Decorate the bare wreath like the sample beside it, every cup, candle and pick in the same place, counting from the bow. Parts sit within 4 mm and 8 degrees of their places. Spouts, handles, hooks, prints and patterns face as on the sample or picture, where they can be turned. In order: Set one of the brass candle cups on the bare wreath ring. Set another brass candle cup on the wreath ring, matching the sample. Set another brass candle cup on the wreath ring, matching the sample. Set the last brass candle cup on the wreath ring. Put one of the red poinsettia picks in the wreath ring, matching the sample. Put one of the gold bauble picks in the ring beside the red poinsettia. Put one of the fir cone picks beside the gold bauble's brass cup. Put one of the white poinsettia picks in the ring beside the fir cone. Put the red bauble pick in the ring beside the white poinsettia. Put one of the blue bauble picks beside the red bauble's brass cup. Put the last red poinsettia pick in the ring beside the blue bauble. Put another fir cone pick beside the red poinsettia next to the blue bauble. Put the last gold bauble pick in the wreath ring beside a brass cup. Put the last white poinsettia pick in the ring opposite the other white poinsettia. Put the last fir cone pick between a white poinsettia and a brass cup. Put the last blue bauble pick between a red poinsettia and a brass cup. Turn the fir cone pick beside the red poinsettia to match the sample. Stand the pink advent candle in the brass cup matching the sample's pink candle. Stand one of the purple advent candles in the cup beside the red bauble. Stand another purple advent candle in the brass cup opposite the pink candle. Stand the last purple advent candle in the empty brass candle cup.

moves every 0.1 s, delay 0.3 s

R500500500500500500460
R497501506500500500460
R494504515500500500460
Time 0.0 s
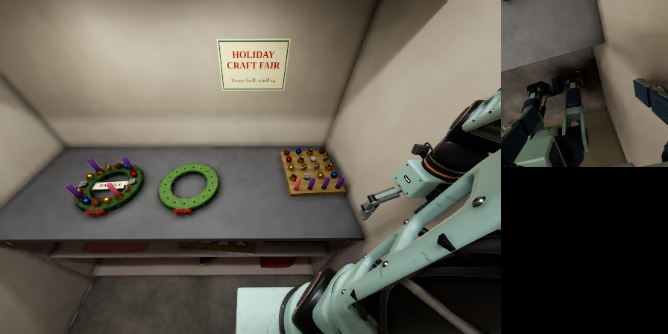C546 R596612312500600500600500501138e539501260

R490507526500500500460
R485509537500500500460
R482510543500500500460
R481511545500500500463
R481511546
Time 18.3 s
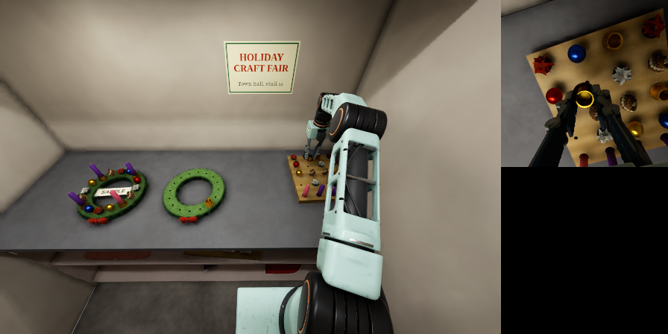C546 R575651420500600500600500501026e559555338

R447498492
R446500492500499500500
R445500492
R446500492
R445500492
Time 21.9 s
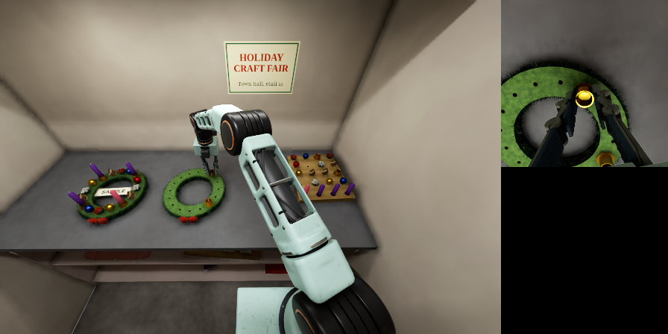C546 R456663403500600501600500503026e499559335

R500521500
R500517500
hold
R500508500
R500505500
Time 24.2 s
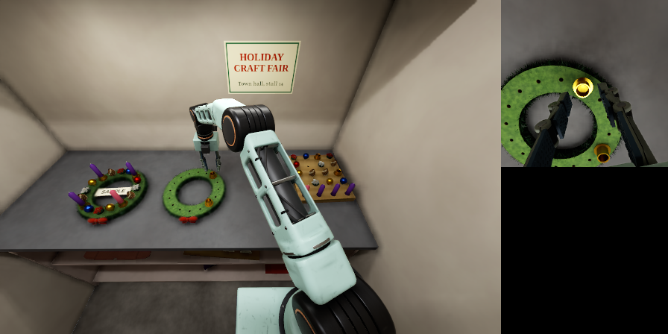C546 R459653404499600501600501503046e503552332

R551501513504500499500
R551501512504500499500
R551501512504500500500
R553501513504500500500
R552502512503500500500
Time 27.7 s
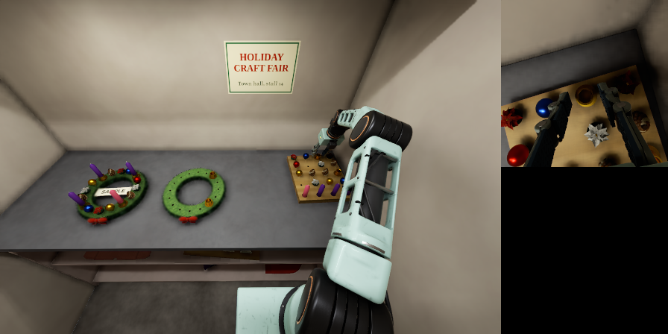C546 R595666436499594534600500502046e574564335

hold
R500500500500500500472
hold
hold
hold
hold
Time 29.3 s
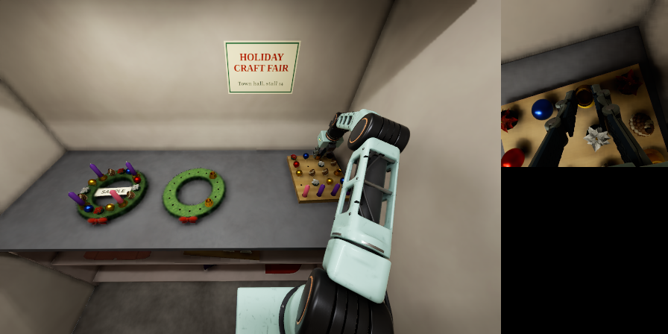C546 R595667436500594534600500502025e574564336

R492461498
R477464496
R462471493
R452483490
R448493490e479475494
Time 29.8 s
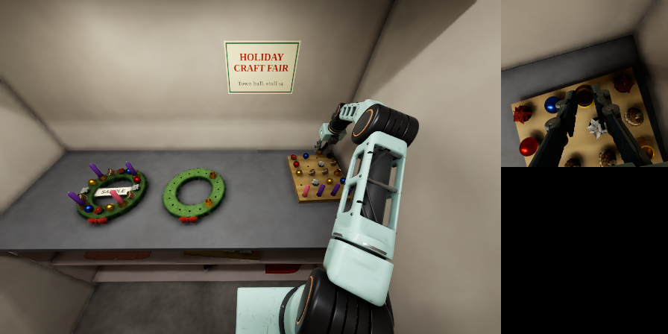C546 R593653435500594535600500502025e571552332

R446499490e478480496
R447500490e474483497
R447500489e472485497
R446500489e470487497
R446500489499499501500e470489497
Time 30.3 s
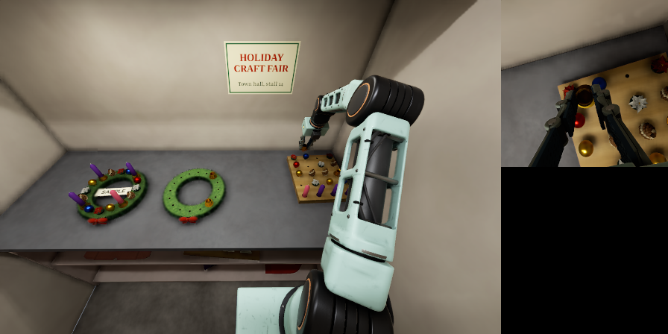C546 R566647430500594535600500502025e557539329

R446500489e469490497
R447500490e470492497
R447501490e469494497
R447500490e469495496
R446500489500500500500e469496496
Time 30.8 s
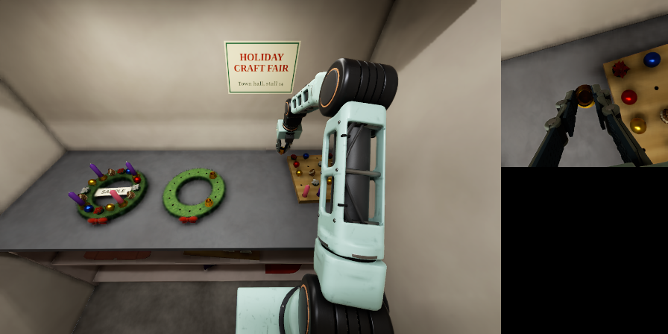C546 R536647424499594534600501502025e541533327

R447501489e468498495
R447501489e469500495
R448500490e469501495
R447500490e469503495
R447501489e470505495
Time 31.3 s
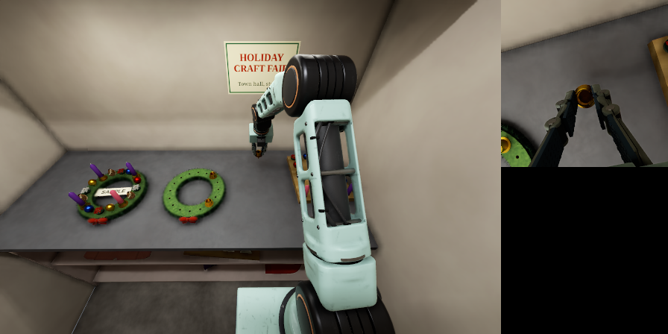C546 R507647418499594534600500502025e523531324

R446501489e470506494
R447500489e471507495
R447501489
R447501489
R446501490
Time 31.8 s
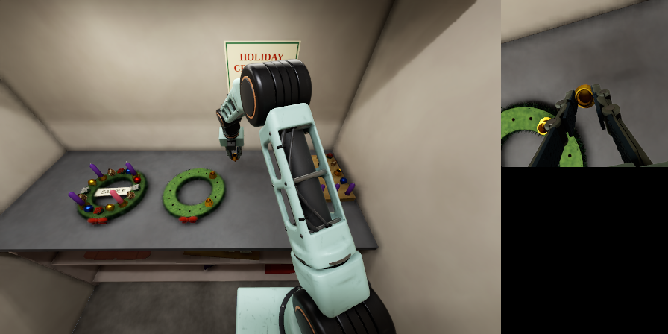C546 R478647413499594534600500502025e506534321

R446500490
R447501489
R447501489
R447500489
R447500489
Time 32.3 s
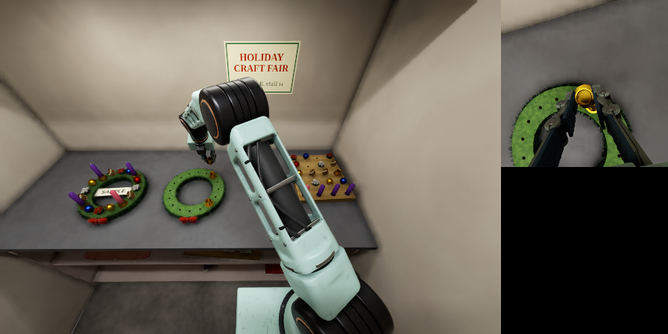C546 R449648407499594534600500502025e491542318

R451501490
R461501492
R474500495
R487500498
R496500499
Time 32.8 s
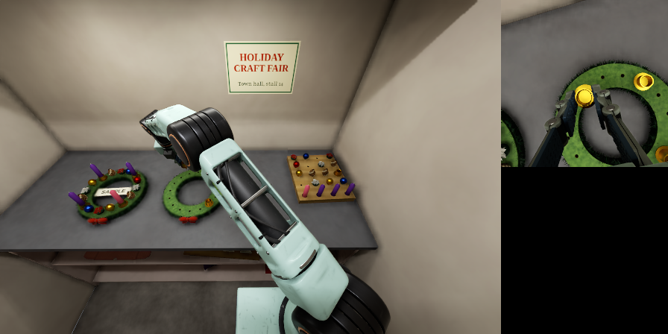C546 R421648401500594534600500502025e477555316

hold
hold
R501509500
R501519500
R501526500
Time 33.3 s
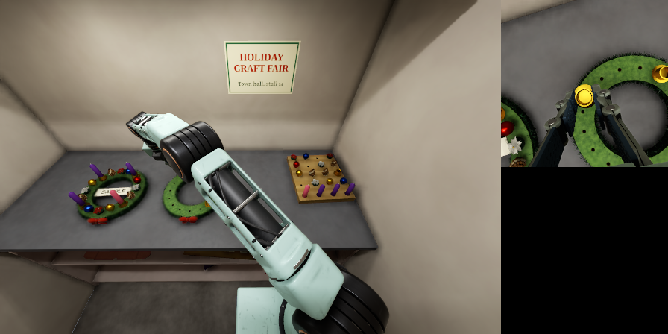C546 R416648400499594534600500502025e475557316

R500526500
R500521500
R500515500
R500511500
R500510500
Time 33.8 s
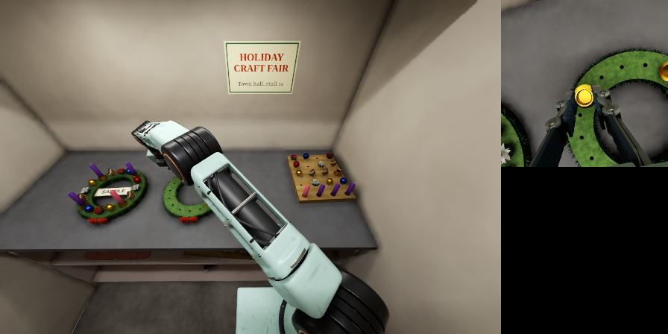C546 R417659400499594534600500502025e474563317

hold
R500505499
hold
hold
R500510499
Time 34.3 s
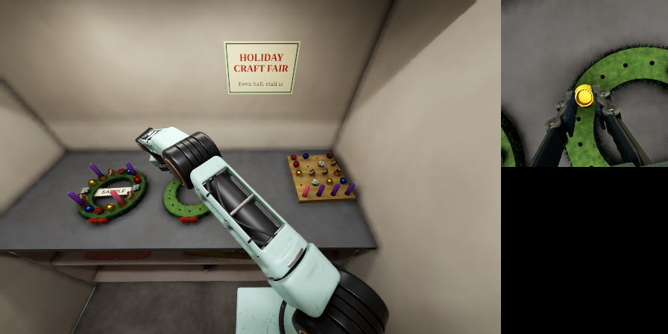C546 R416663401499594535600501502025e473565318

R500515500
R500518500
R501518500
R501515500
hold
R500507500
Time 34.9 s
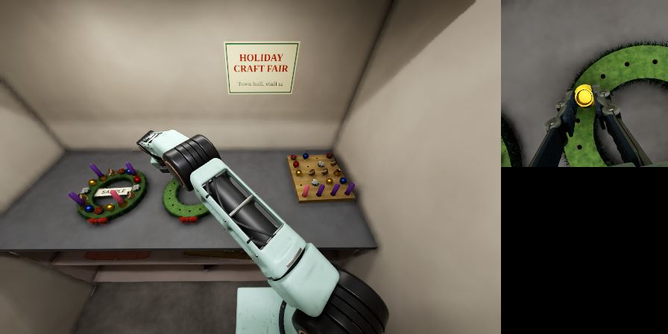C546 R416667401499594535600501502025e473567318

R500504500
hold
hold
R501502500500500500520
R501501500
R500500500
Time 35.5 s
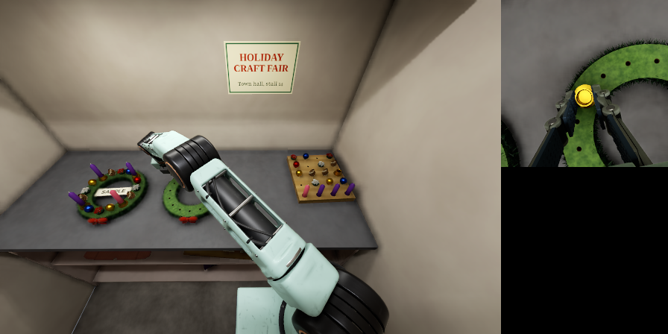C546 R416667401499594535600500502025e473567318

hold
hold
hold
hold
hold
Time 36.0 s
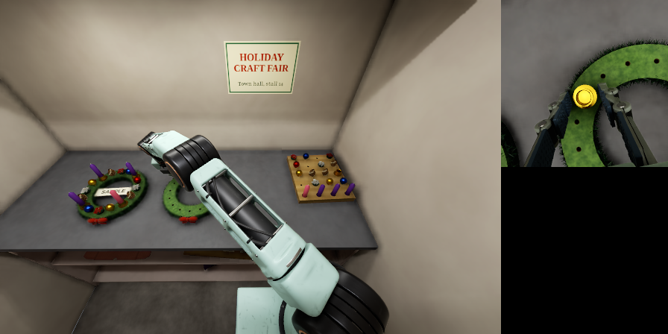C546 R416667400499594535600500502046e473567318

R500490500
R501479500
R504468500
R511464500
R527468501499502500500
R543478502499504499500
R552489503500506499500
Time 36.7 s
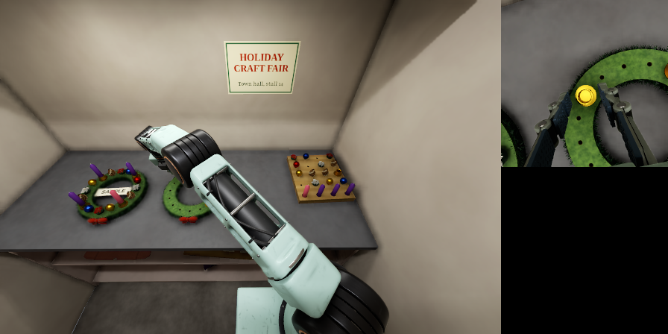C546 R418657400499594535600501502046e476558316

R553497502500506500500
R554501502500506500500
R555501502500506499500
R555501502499506499500
R555501502499507500500
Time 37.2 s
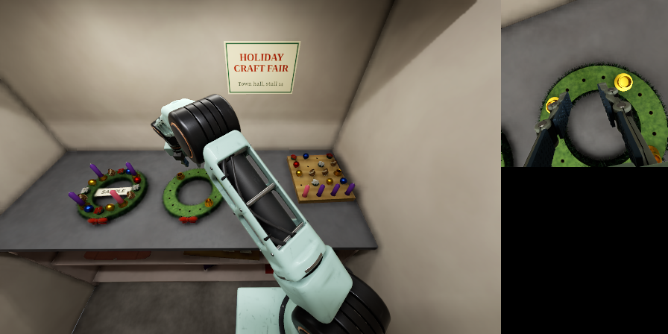C546 R442649401501594535600501494046e487540314

R554501502500506500500
R555501502500506499500
R554501502499506499500e523489503
R554501502499506499500e524490504
R554501502500506500500
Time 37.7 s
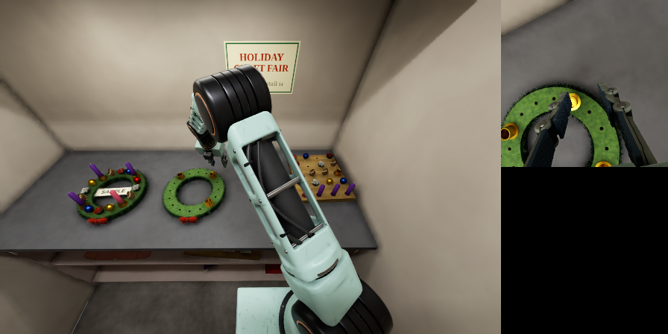C546 R472649402505594534598501483046e499531314

R554501502500507500500
R555501502500507500500
R555501502500506499500
R555501502500506499500
R553501502500506500500
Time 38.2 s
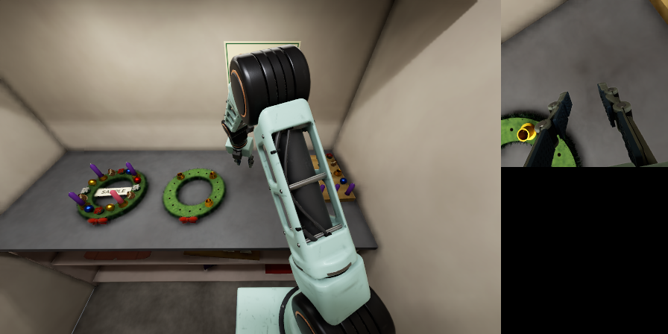C546 R502650403509594533596501471046e512526316

R554501502500506500500
R555501501500506500500
R554501502500506500500
R555501502500506499500
R555501502500506499500
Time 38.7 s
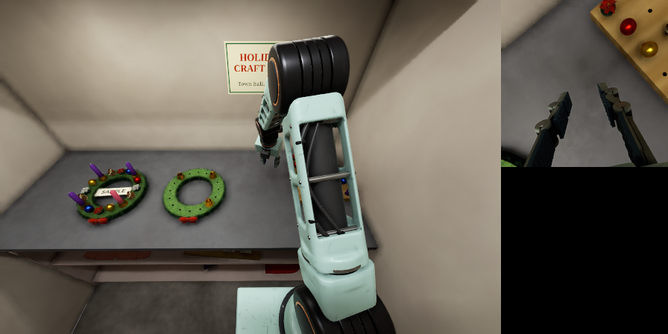C546 R532651404513594532592501460046e525525318

R554501501500506500500
R555501501500507500500
R555501502500507500500
R553501502500506500500
R554501502500506499500
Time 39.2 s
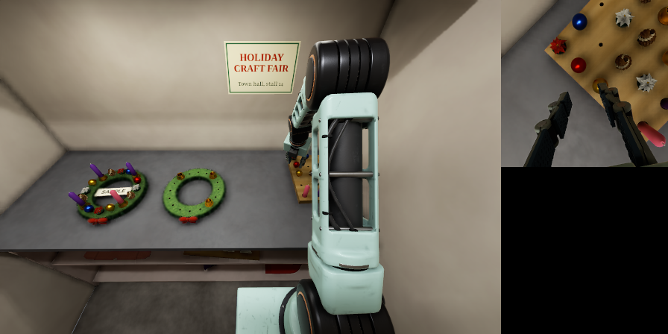C546 R562651405517594530587500450046e540526321

R556501501500506499500
R554502501500506500500
R554501501500505500500
R550501502500504500500
R539501501501503500500
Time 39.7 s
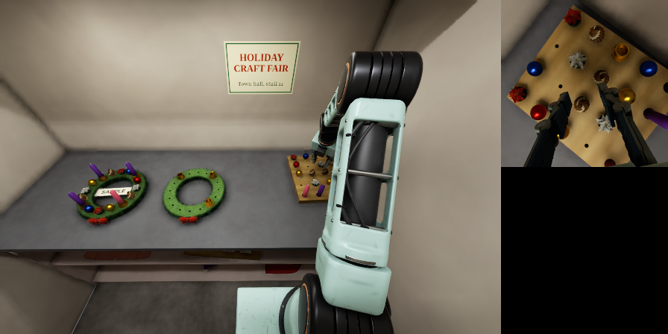C546 R592652406520594527580500440046e555531323

R527500501501502499500
R513500500
hold
R500500500
hold
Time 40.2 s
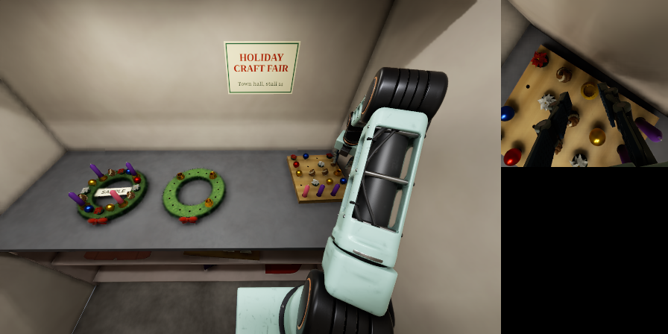C546 R613652406522594526576500435046e564536324

R500502500
R500511500
R499520500
R499527501
R500528500
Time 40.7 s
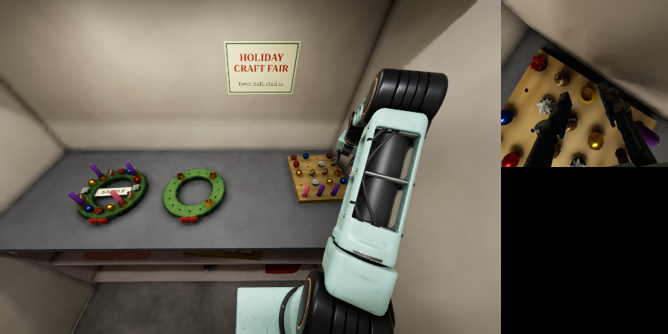C546 R613653406522594526576500435046e565537325

R501523500
R500517500
R500508500
hold
hold
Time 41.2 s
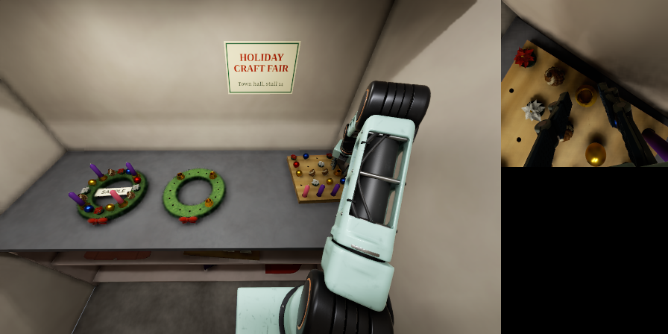C546 R613666406522594526576500435046e566544329

R500500500
hold
R500500500500500500472
hold
hold
hold
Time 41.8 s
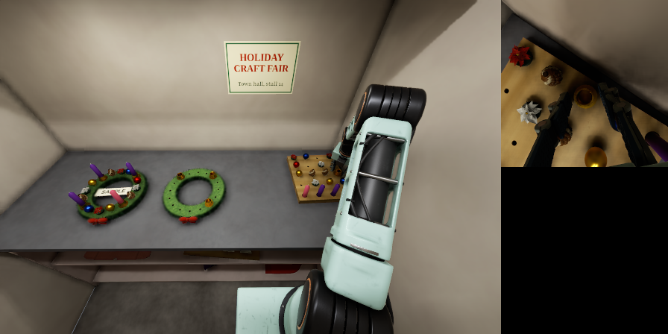C546 R613668406522594526576500435045e566544330

hold
hold
R500500500500500500491
hold
hold
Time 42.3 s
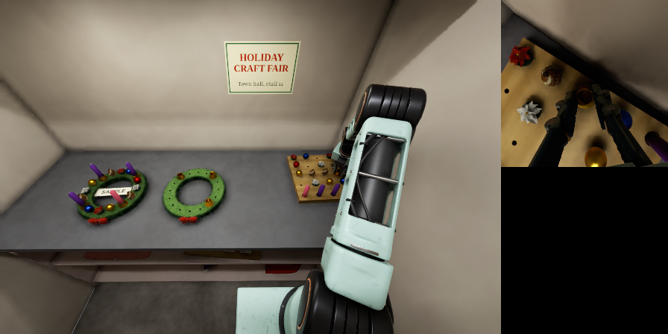C546 R613668406522594526576500435025e566544330

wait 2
R500490500
R499479500
R498469499e499483488
R494463498
R482461495
R466466493499499500500
R456479491499498500500
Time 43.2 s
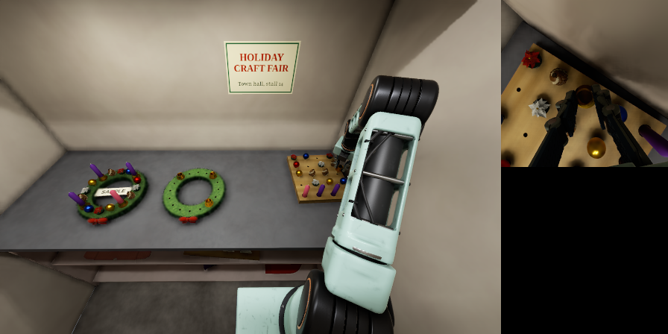C546 R612655406523594527576500435025e564537324

R451491489
R449498488500498500500
R447499488500498500500
R448500488499498500500
R448500488499498501500
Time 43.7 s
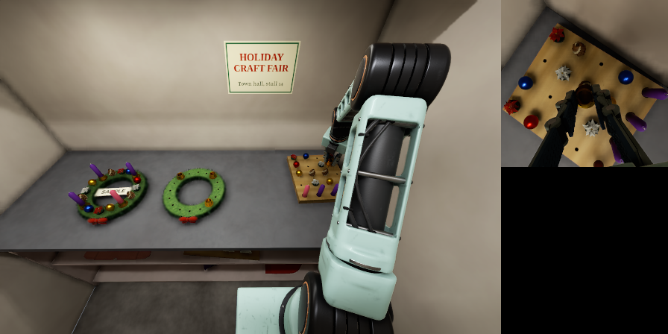C546 R589645401522594527578500438025e550524318

R448501488500498501500
R448501488500498500500
R448501489499498500500
R448501489499498500500
R448501488500498500500
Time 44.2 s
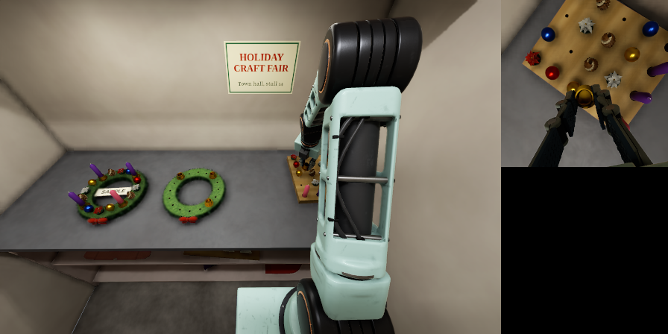C546 R560645394520594528580500441025e533519312

R449501487500498500500
R448501488500498500500
R448501488499498501500
R448501488499498501500
R447501488500498500500
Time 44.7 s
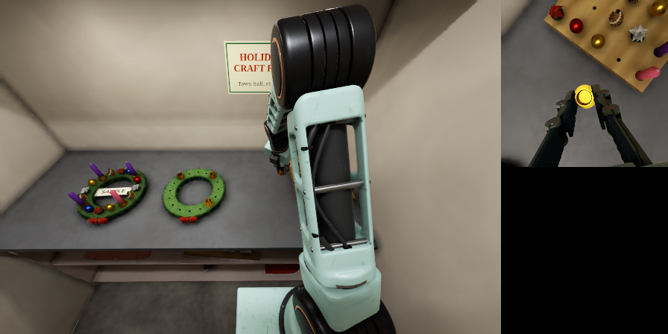C546 R532646387520594529583500444025e517517306

R447502488500498500500
R448501488500498500500
R448501488500498501500e481503492
R448501488500498501500e482504493
R448501488500497500500e480506493
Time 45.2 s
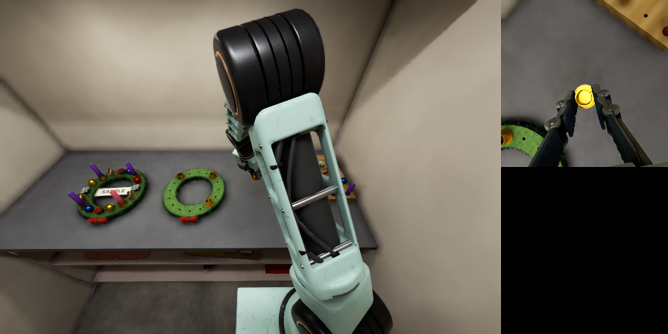C546 R503646381519594529585500447025e504518300

R448501487
R447501487500498501500
R448502488500498501500
R448501488500498500500
R448501488500498500500
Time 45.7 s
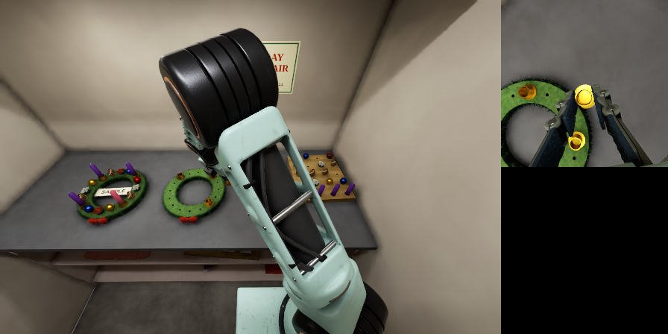C546 R475647374517594530587500450025e493522296

R448501488500497501500
R448501488500497501500
R449501488500498500500
R449501488500498500500
R449502488500498501500
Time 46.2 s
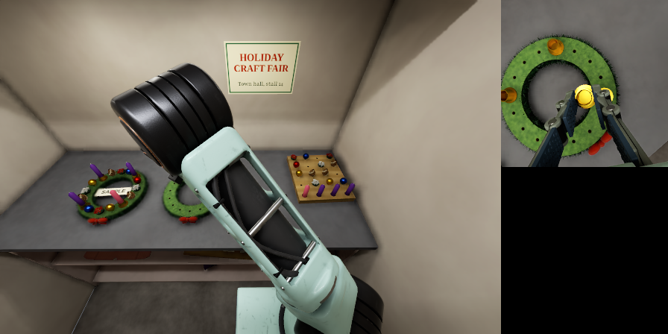C546 R446647368516594530589500454025e481529293

R452501488500498501500
R463501491
R474501494
R487500497
R496500499
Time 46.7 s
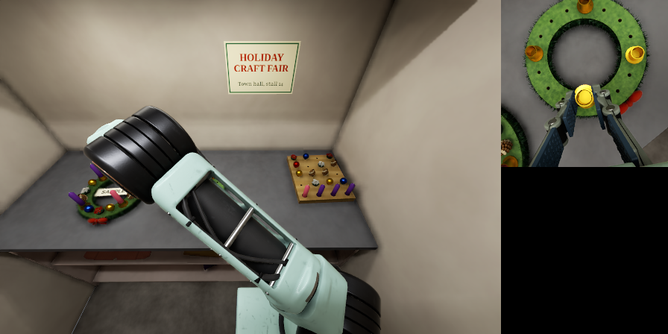C546 R421648362515594531590500456025e470540292

hold
hold
R500508500
R501518499
R501526499
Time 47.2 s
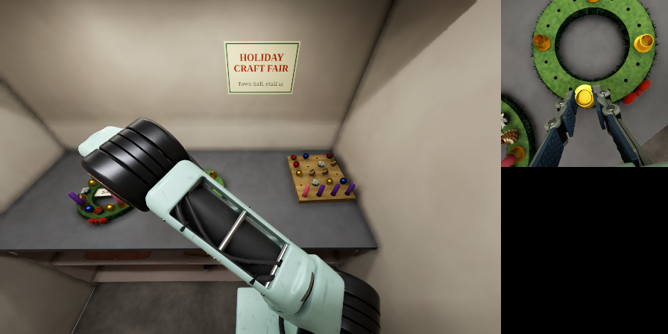C546 R417648361515594531590500456025e468542291

R501527499
R500521500
R500515500
R500511500
R500510500
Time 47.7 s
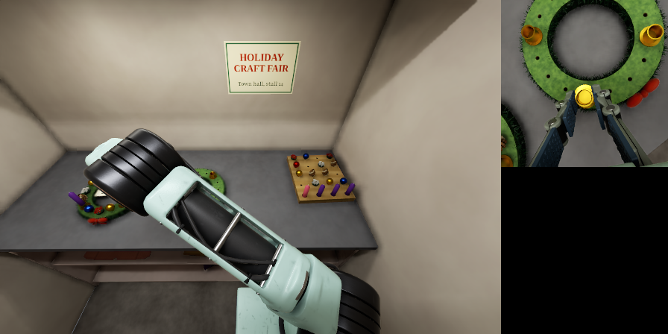C546 R418660361515594531590500456025e465548293

R500506500
hold
hold
R500508500
R500513500
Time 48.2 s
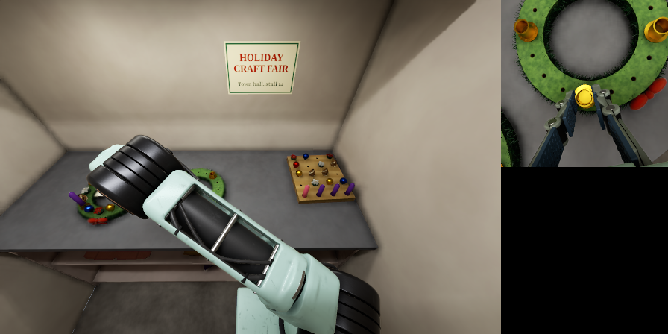C546 R417663361515594531590500456025e464550293

R500516500
R500516500
R500512500
hold
R500506500
R500503500
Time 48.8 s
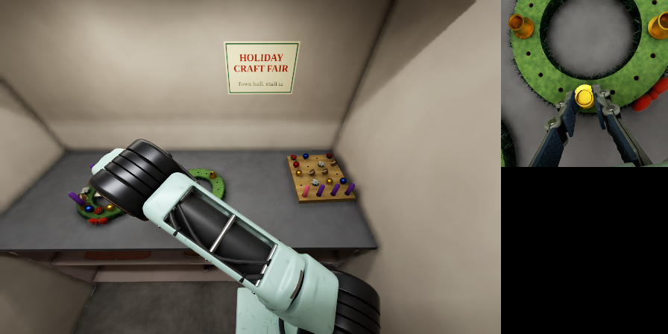C546 R417667361515594531590500456026e462552294

hold
hold
R500501500500500500527
R500500500
hold
hold
